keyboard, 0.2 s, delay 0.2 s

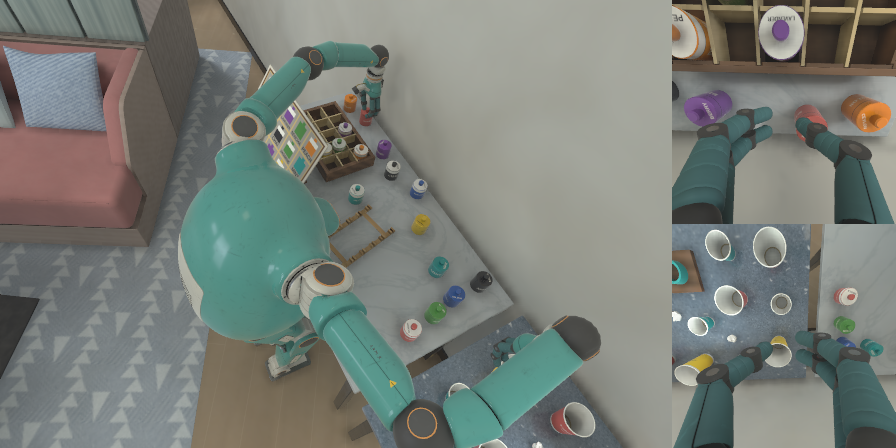R 455 863 184, -2 100 -1, -47 0 88, 25, tips 0 -21 145, 12 20 147, -12 20 147. L 220 1071 1181, 0 100 -3, -44 2 90, 25, tips 0 22 146, 12 -21 146, -12 -20 147. Base. Camera 1970, 8 85 52, 100 -9 0

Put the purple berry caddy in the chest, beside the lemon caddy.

L> x1 B -2 0 0.0
